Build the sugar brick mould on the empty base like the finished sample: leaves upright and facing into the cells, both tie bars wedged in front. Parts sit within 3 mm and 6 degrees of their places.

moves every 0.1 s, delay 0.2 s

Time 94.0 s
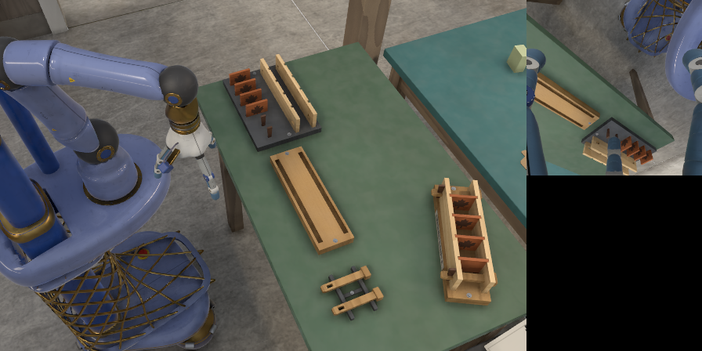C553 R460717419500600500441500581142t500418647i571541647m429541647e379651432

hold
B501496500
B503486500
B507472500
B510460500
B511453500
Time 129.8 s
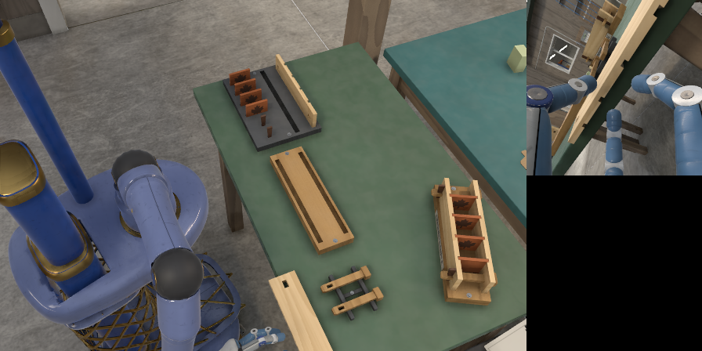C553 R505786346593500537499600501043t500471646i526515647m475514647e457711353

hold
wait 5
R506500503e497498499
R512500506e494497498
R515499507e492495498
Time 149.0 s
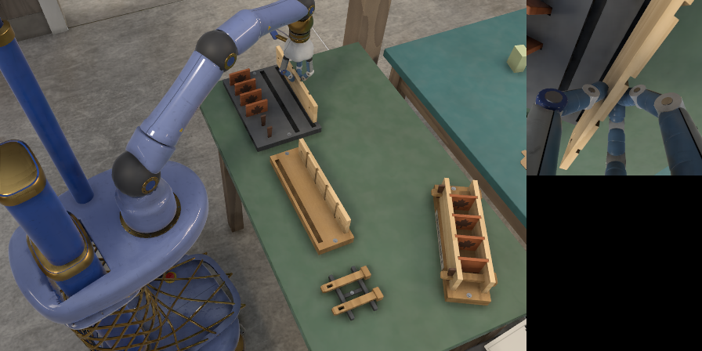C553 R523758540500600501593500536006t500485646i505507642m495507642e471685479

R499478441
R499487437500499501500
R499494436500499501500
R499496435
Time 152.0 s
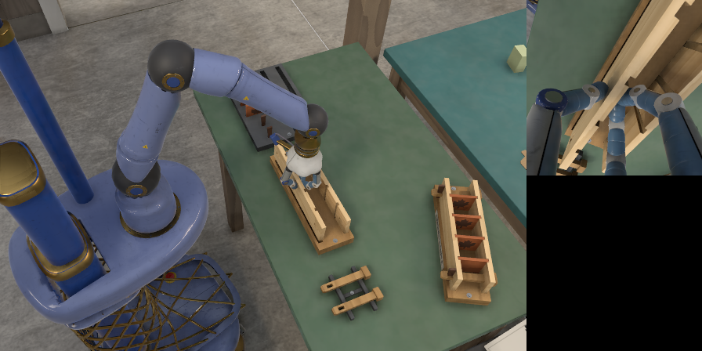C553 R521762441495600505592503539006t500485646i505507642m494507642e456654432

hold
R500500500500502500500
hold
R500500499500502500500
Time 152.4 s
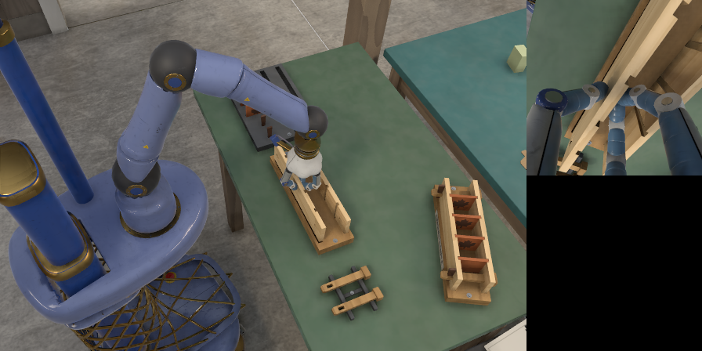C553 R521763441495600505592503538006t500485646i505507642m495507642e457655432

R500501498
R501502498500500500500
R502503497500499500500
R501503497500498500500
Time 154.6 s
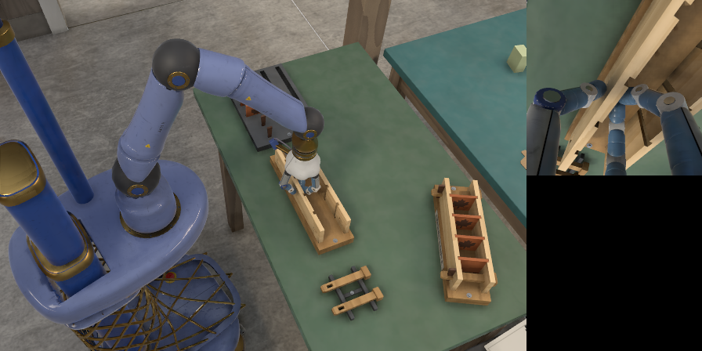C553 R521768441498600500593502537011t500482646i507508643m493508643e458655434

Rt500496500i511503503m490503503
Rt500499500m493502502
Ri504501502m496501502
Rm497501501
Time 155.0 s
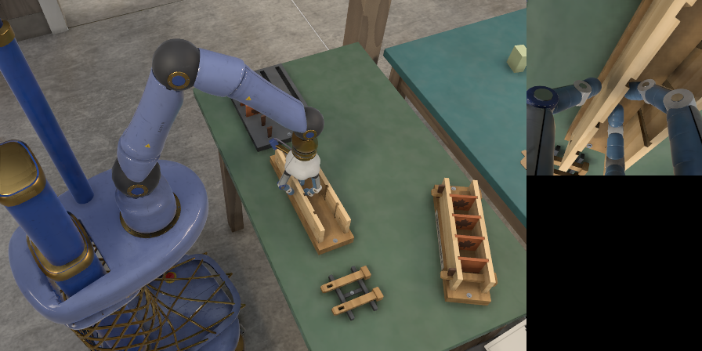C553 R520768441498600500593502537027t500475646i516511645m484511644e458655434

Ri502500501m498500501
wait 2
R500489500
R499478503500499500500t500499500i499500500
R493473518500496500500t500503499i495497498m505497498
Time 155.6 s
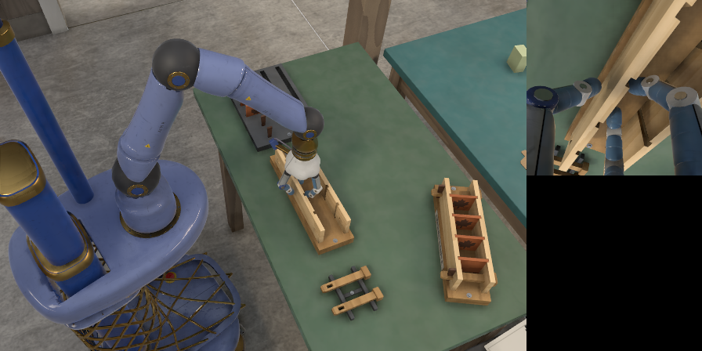C553 R520768441498600500593502537032t500476646i521512647m479512647e458655434

R487476535500492500500t500501501i499500500m501500500
R481486550500484500500t500502500i496498499m504498499
R478496559500477500500t500499501i502501501m498501501
R477502563500474500500
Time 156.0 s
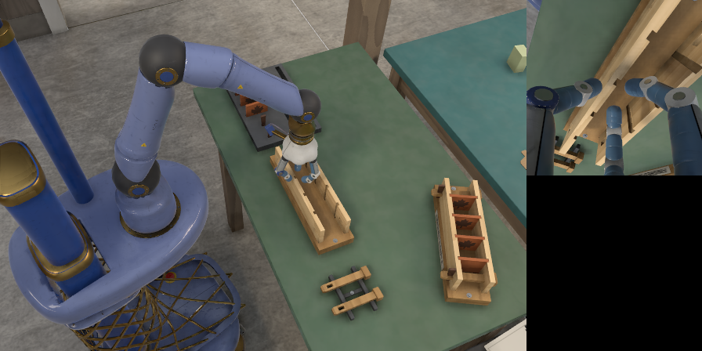C553 R518758449498600500590502543028t500477646i518510646m481511646e451652435

R476503563500474500500
R476502562501474500500
R476502562501474500500
R477502563501474500500
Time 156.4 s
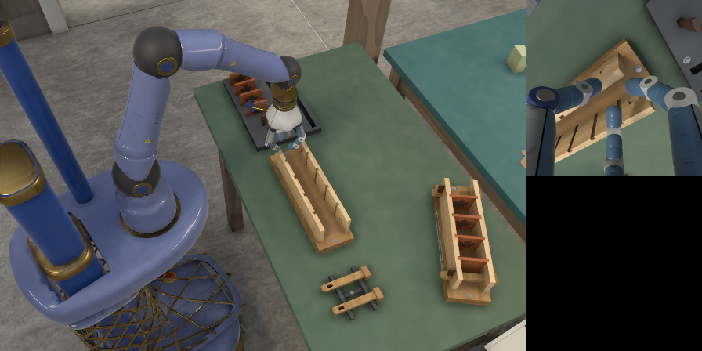C553 R508757474499600498570502572030t500477647i520511647m480511646e449652441

R476502563501474500500
R477502562501474500500
R477502562502474500500e513514525
R477503563502474500500
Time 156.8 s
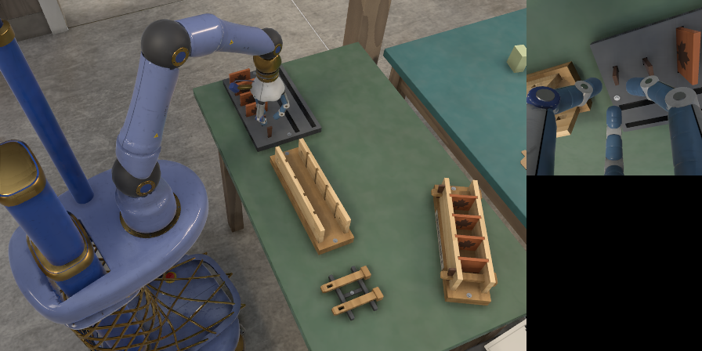C553 R498758501500600498538502593031t500477647i520511647m480512647e451655449

R477503562501474500500
R476502563501473500500
R477502562501474500500
R478502558502478500500
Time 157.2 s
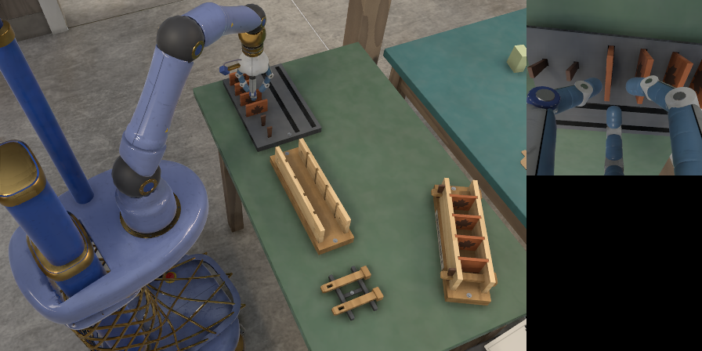C553 R489759527500600499500501600031t500477647i520511647m480512647e456662462

R480504552502482500500
R486507538501489500500
R492509523501495500500
R498506510
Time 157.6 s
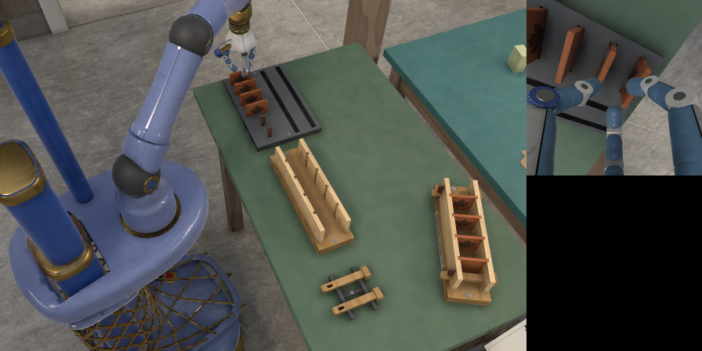C553 R479760552500600499467501595031t500477647i520511647m480512647e459673477

R500502503
hold
hold
hold
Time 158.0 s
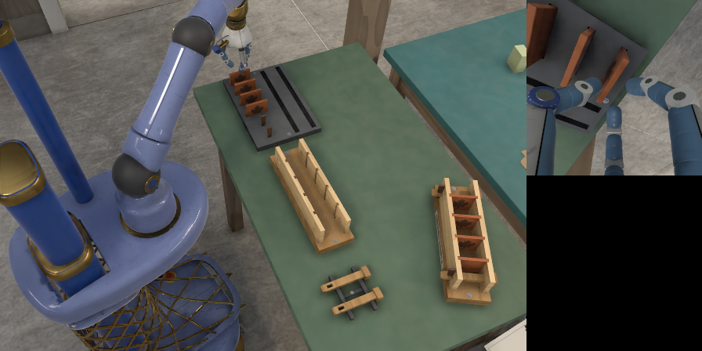C553 R477763558500600500463500593031t500477647i520511647m480512647e459678482

R500506499
R500513499
R500516500
R500514500
R500508499
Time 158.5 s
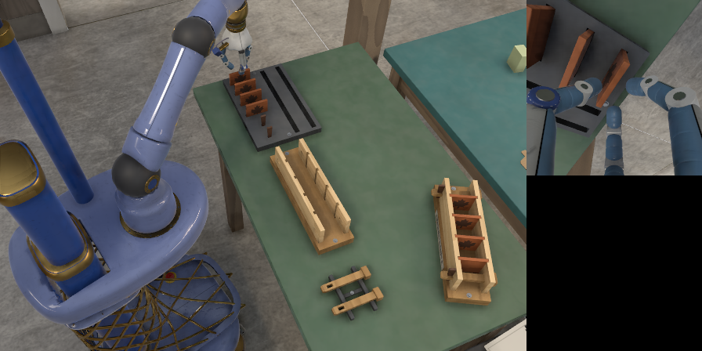C553 R477766558500600500463500593031t500477647i520511647m480512647e459678482

hold
hold
Rt500503500i497499500m502499500
R500500500t500509500i492496500m507496500
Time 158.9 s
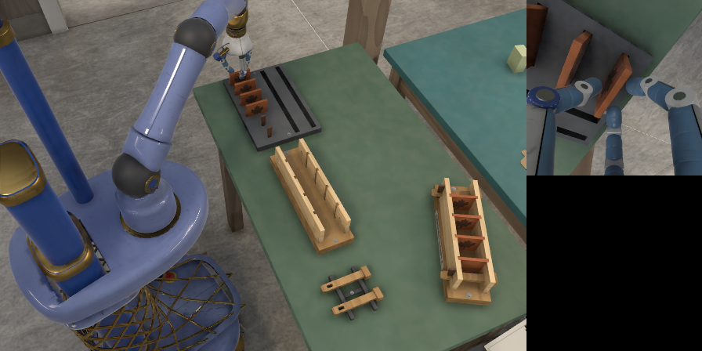C553 R477769558500600500463500593031t500477647i520511647m480512647e459679483

Rt500512500i489494500m510494500
Rt500506500i495497500m506497500
Rt500507496i490494495m510495495
Rt500516491i481488487m519489487
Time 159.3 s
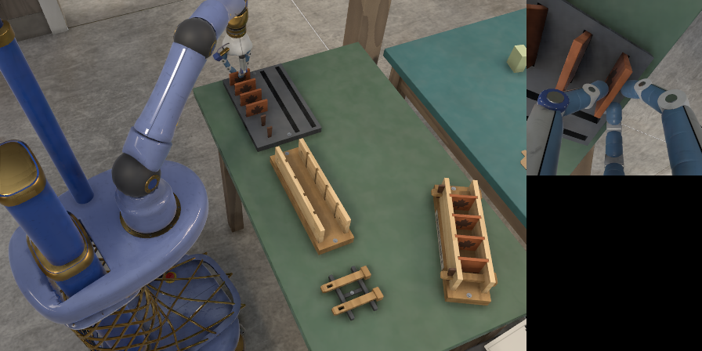C553 R477769558500600500463500593014t500486647i513508647m486508647e459679483

Rt500523486i474484479m526484480
Rt500524486i479484482m520485484
Rt500524485m518485485
Rt500523486i478484481m521485482
hold
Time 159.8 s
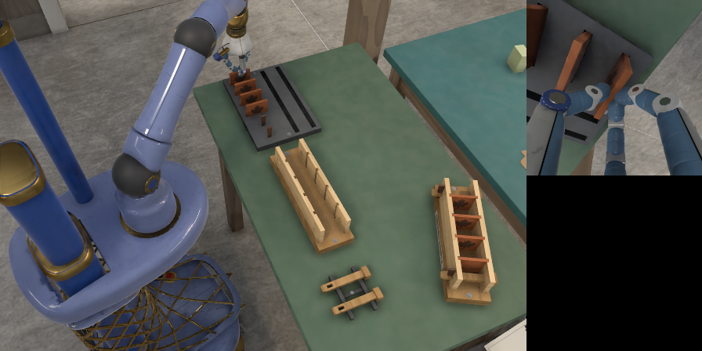C553 R477769558500600500463500593003t500488645i505506643m494506643e459679483

R500498500
R500489500
R501478499
R504465491
R508458480
R516463464
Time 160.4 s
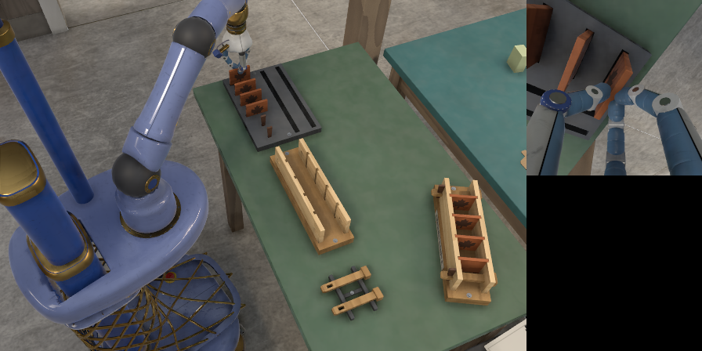C553 R477765558500600500463500593003t500488645i505506643m495506643e459678482

R523474451
R527485443499500500500
R527492440
R527496439
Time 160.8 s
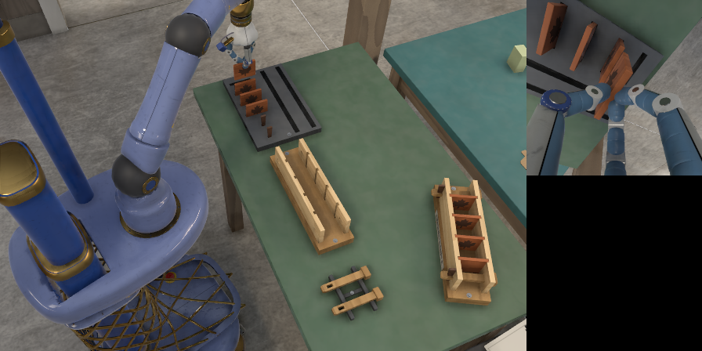C553 R483750544500600501463499593003t500488645i505506643m495506643e458667469

R527497439498500500500
R528497439
R528497440
R528497440
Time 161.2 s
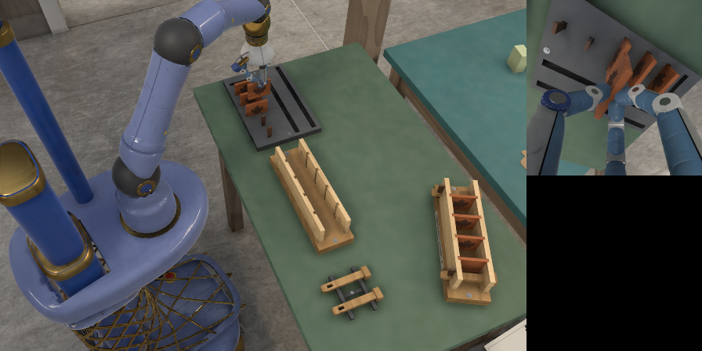C553 R495748519501600500463500593003t500488645i505506643m495506643e455658453

R527497440
R527497440498500500500
R527497440
R527497440
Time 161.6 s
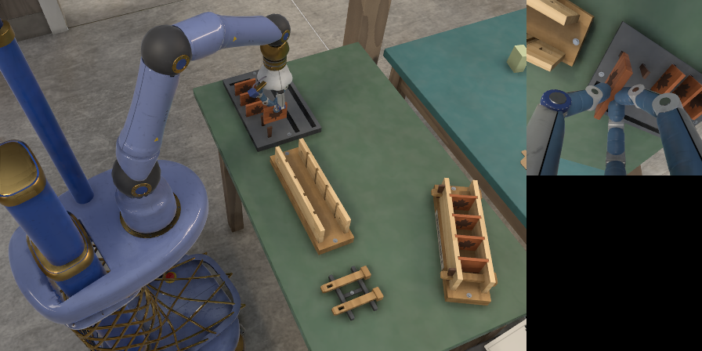C553 R506747494500600500463500593003t500488645i505506643m495506643e451654442

R526497441
R525497445
R523498451
R516503465498500500500
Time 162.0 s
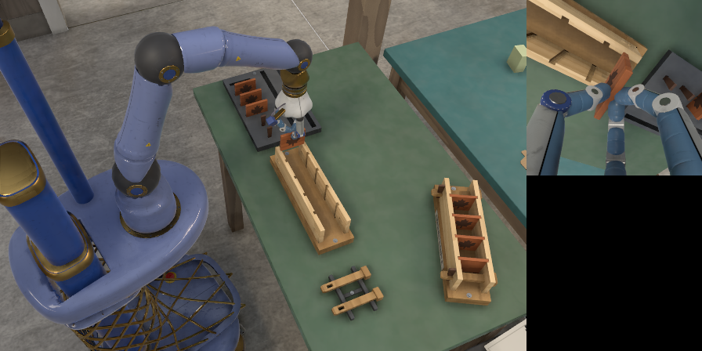C553 R517746468500600499463501593003t500488645i505506643m495506643e450652435

R510507478
R504506491499500499500
R501502497
hold
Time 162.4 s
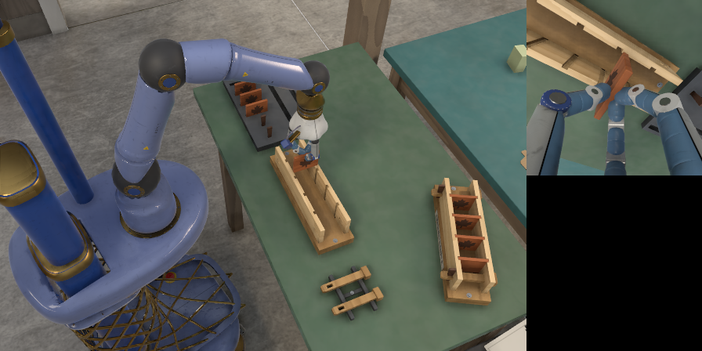C553 R525747453500600498463502593003t500488645i505506643m495506643e453653431

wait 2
R500500500
hold
R500501500
hold
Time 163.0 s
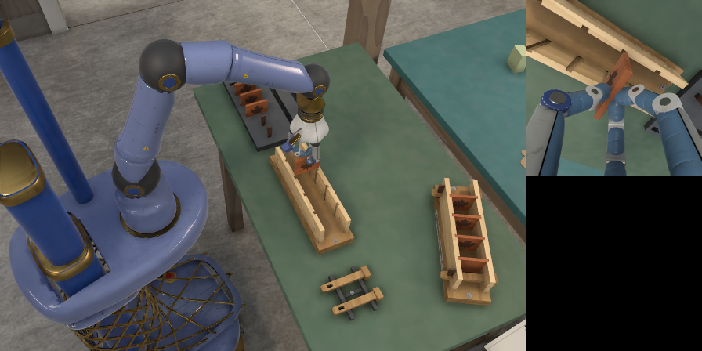C553 R525747452501600497463503593003t500488645i505506643m495506643e453653431

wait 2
R500501500
R500503501
R501505501
R501505500500501499500
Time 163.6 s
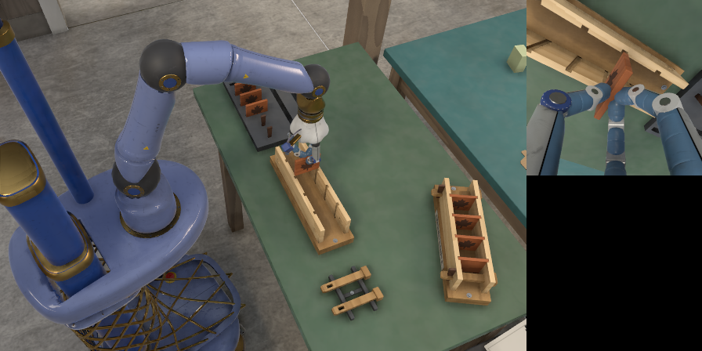C553 R525748452501600497463503593003t500488645i505506643m495506643e453653431

R500504499
R499502500
R500502500
R500502500
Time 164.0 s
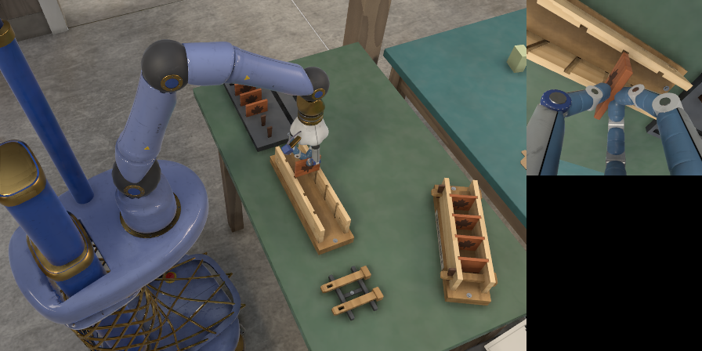C553 R525750452502600497464503593003t500488645i505506643m495506643e454653431

R500503500
R500503500
hold
R500501500
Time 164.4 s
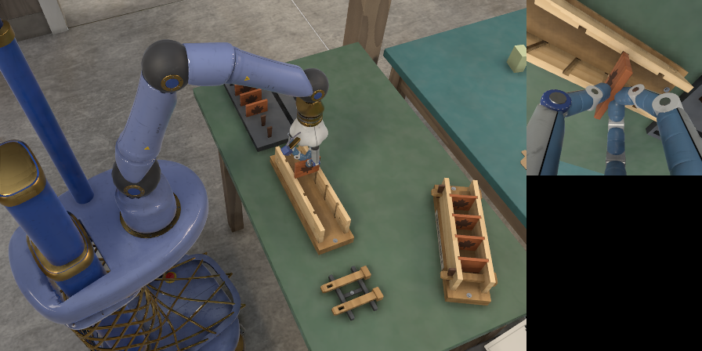C553 R525751452502600497464503593003t500488645i505506643m495506643e454653431

hold
hold
hold
R500503500
R500508500
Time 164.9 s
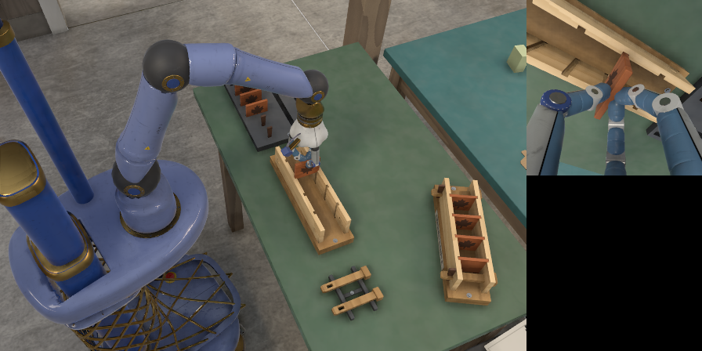C553 R525752452502600497464503593003t500488645i505506643m495506643e454653431

R500513500
R500517500
R500518500
R500518500
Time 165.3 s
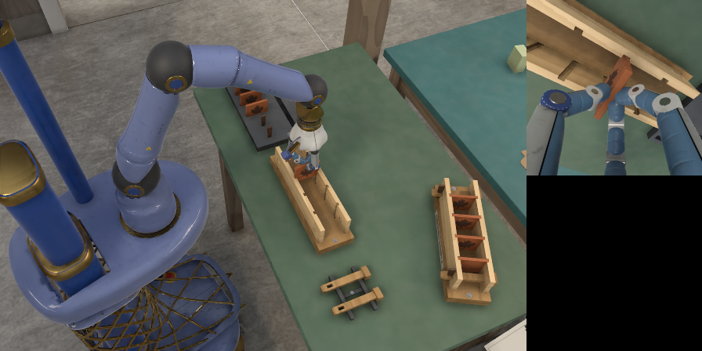C553 R525756452502600497464503593003t500488645i505506643m495506643e455654431

R500516500
R500513500
R500508500500500500500
R500505500
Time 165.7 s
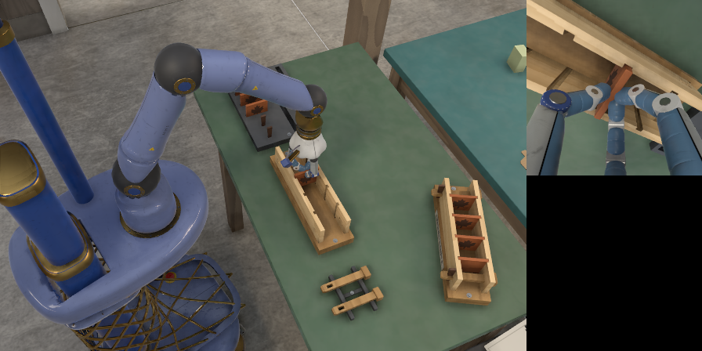C553 R525763452501600497464503593003t500488645i505506643m495506643e459656432

hold
R500501500t500517490i483488486m516488487
Rt500506497i494496496m506496496
Rt500499500i501500500m499500500
Rt500499500i501501500m499501500
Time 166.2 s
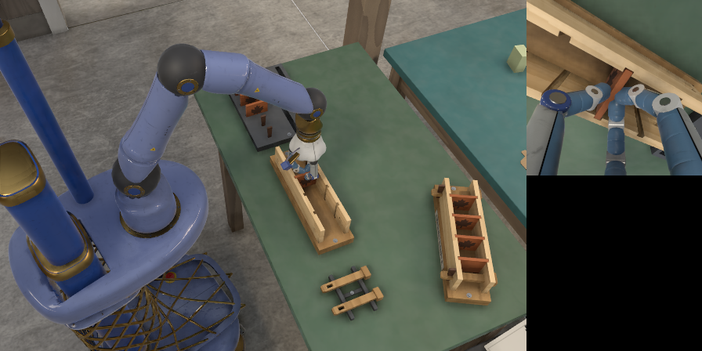C553 R525765452501600497464503593003t500487646i505506643m495506643e460656432

Rt500498500i501501500m498501500
Ri501500500
hold
hold
hold
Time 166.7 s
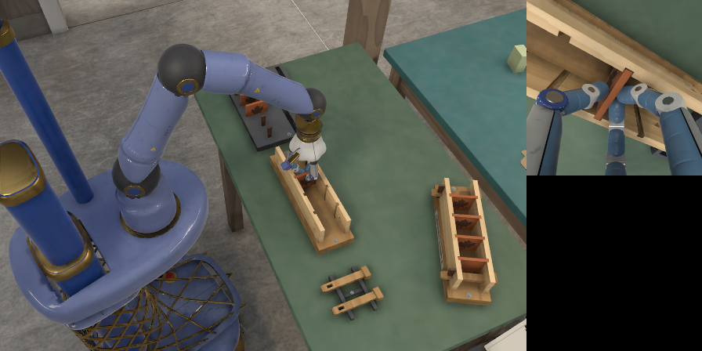C553 R525765452501600497464503593009t500485646i508508644m492508643e460656432

hold
R500490501t500495500i507503500m495502501
R498481504t500493500i512505501m491503502
R491479519i511504502m490503503
R483483536m492502502
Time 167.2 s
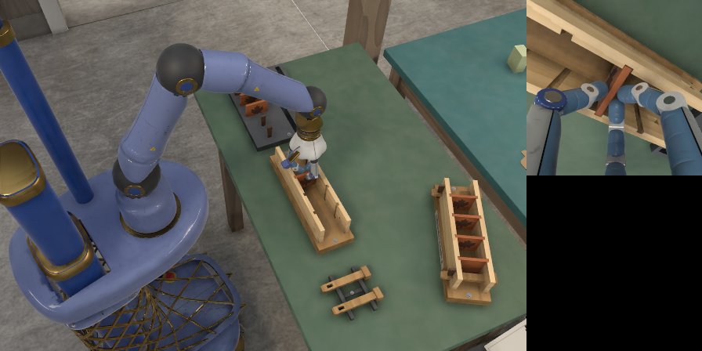C553 R525762452501600497464503593013t500482646i510508644m490509644e460656432

R478491549t500498501
R474499554501500501500i502500501m497501501
R473503557
R473504557
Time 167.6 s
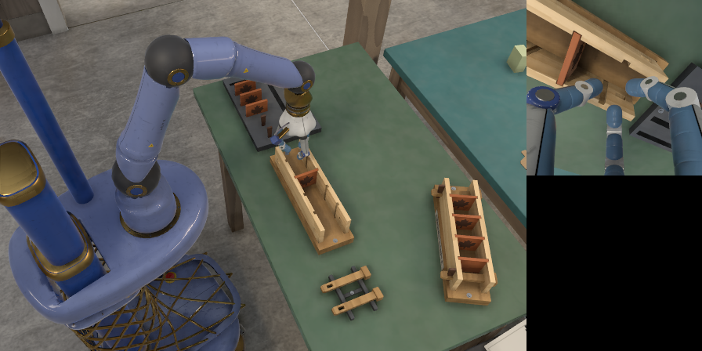C553 R518757468502600497464503593029t500477646i519512646m481511646e455654435

R474503557
R474503557
R473503557502500501500
R473503557
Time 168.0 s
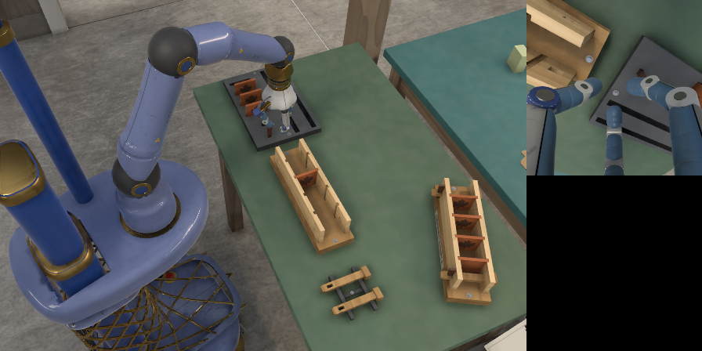C553 R506758493501600498464503593030t500477647i520511646m480512647e455655443

R473503556
R473504556
R475504552
R479504546502499500500
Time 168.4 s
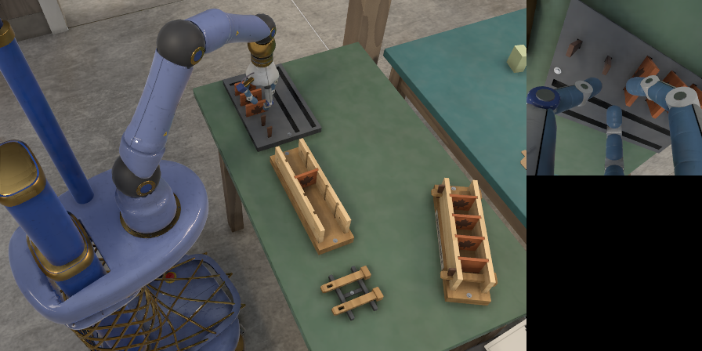C553 R495760517500600499464501593030t500477647i520511646m480512647e457659454

R485506532
R491509519
R496507508
hold
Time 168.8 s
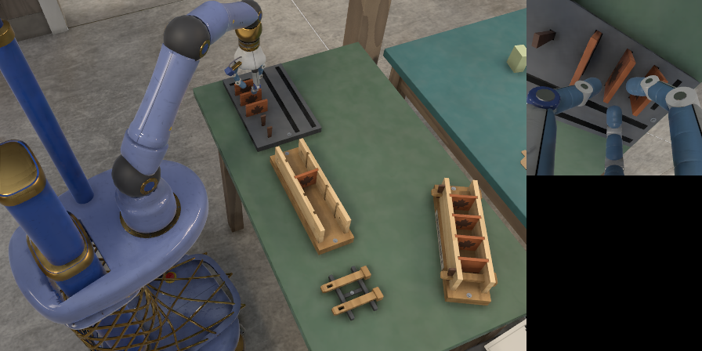C553 R487762534500600499463500593030t500477647i520511646m480512647e458665465

hold
hold
hold
R501506500
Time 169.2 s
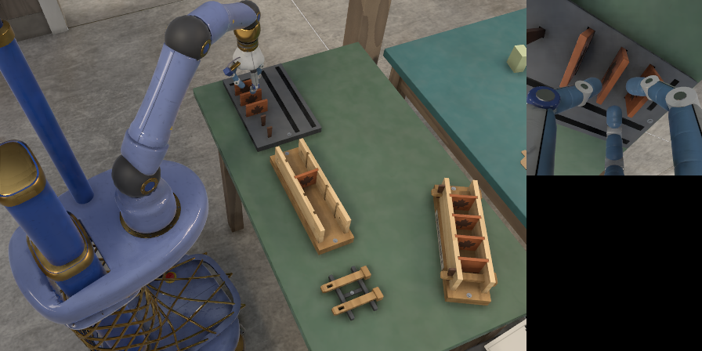C553 R486763535500600500463500593030t500477647i520511646m480512647e458666467

R501513500e507505502
R500515500
R499513500
R499508500
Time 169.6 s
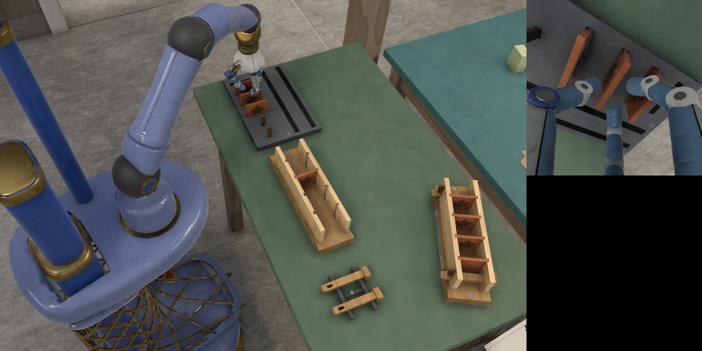C553 R487767535500600500463500593030t500477647i520511646m480512647e460667467

hold
hold
Rt500503500i498499500m502499500
Rt500509500i493496500m507496500
Rt500513500i490494500m510494500
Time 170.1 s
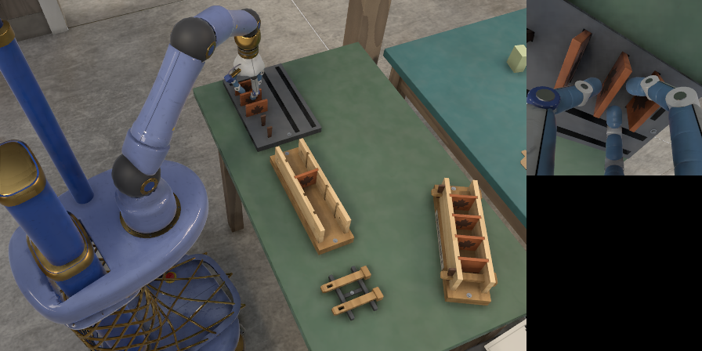C553 R486770535500600500463500593030t500477647i520511646m480512647e461668468

Rt500505500i496498500m503498500
Rt500508496i490494495m510494495
Rt500515491i481489487m519488487
Rt500523485i473484479m528484479
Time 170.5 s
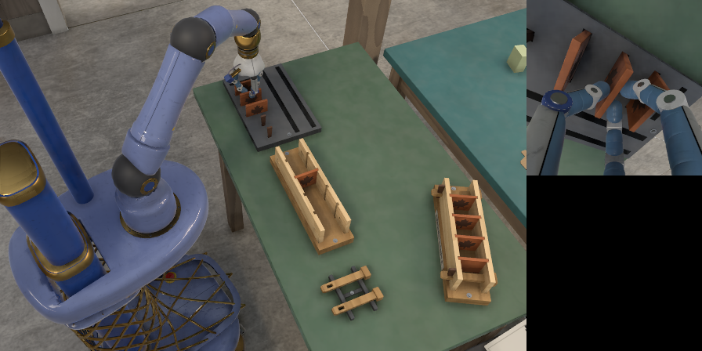C553 R486770535500600500463500593014t500486647i513508647m487508647e461668468

Rt500524485i479485482m522484482
Rt500524485i482485485m519485484
Rt500523486i479485482m521485482
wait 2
R500489500
R501476498
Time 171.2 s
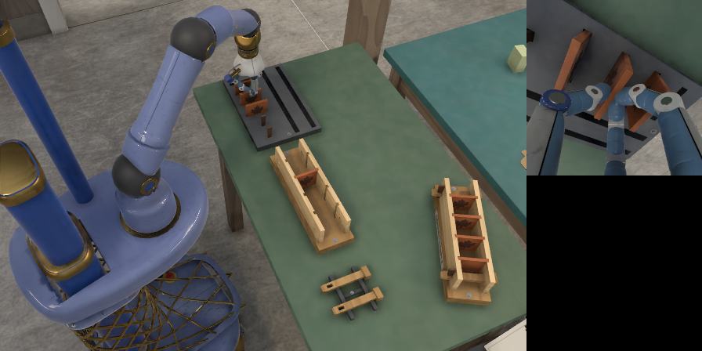C553 R486770535500600500463500593003t500488645i506506643m495506643e461668468

R505463490
R510457479
R518463464
R524474450499500501500
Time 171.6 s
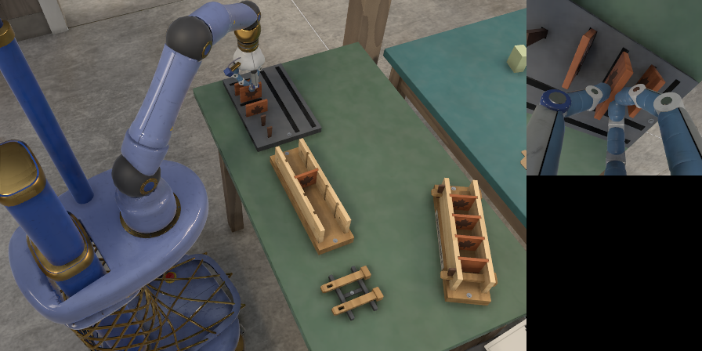C553 R487761534500600500463500593003t500488645i506506643m495506643e459665464

R528484442498500501500
R529491440
R529494440
R529495440498499500500
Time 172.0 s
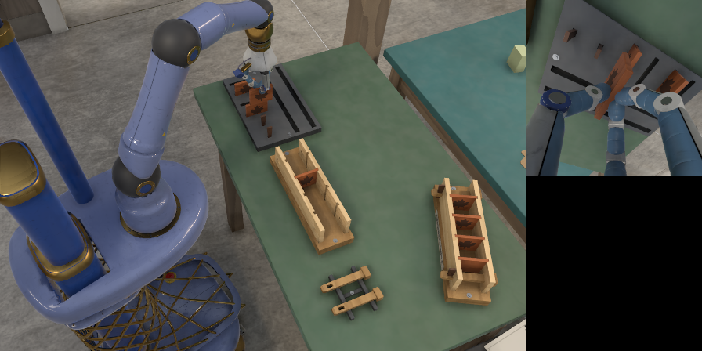C553 R496749515500600500463500593003t500488645i506506643m495506643e454657451

R529496439
R529496441498500500500
R527496444
R524497450
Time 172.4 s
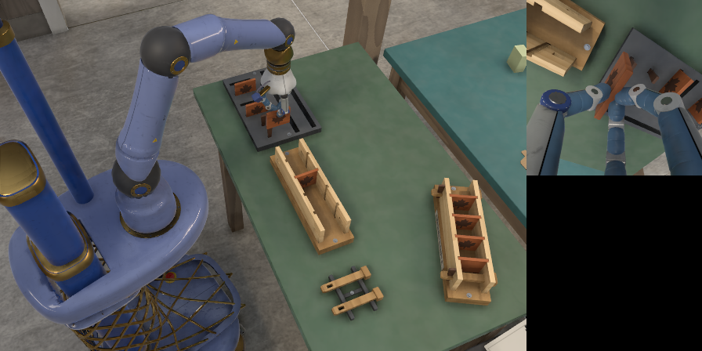C553 R508747489500600499462501593003t500488645i506506643m495506643e451653441

R517502463
R511506477499500500500
R505506490
hold
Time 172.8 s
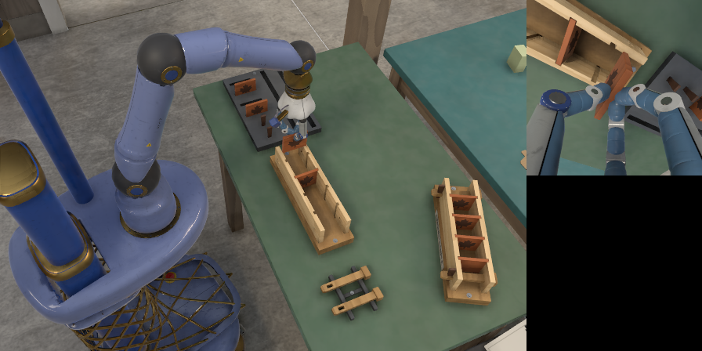C553 R518746468500600498462502593003t500488645i506506643m495506643e451653435

hold
R500499500499500500500
hold
hold
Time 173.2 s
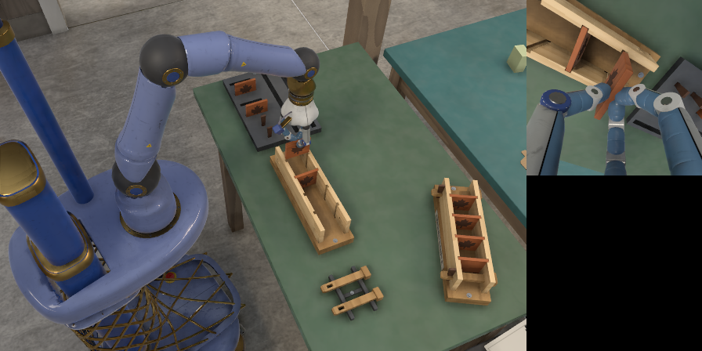C553 R519748466500600497462502593003t500488645i506506643m495506643e452653435

hold
R500501501501500499500
R500504501501501499500
R500505500501502499500
R500505500501501499500
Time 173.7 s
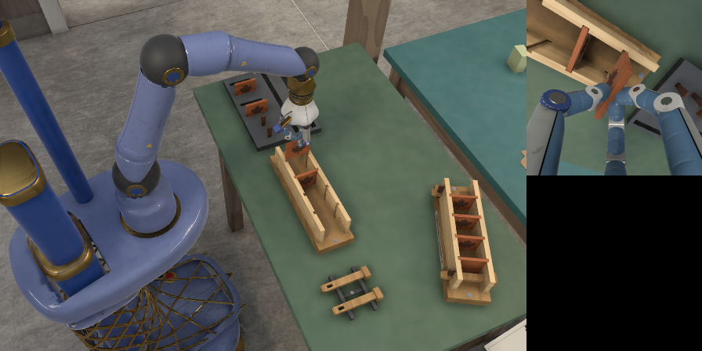C553 R520748466500600497462503593003t500488645i506506643m495506643e452653435

R500504500
R500503500
R500503500
R500502500
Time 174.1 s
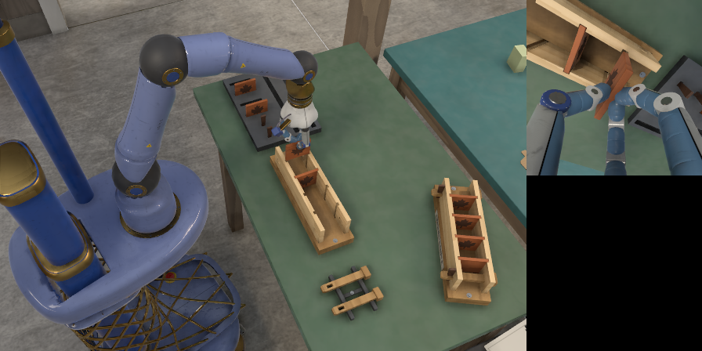C553 R520750466501600498464502593003t500488645i506506643m495506643e452653435

R500502500
R500503500
R500503500
hold
